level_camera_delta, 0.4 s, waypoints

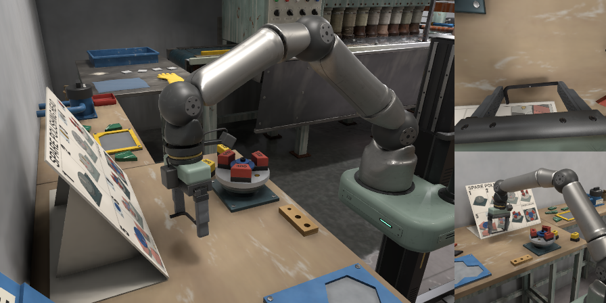R -68 404 581, 5 99 -11, 51 -12 -85, 93. Base. Camera 471, 0 41 91, 100 -1 0

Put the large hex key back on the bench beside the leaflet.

R496539485510484506490 B500500500
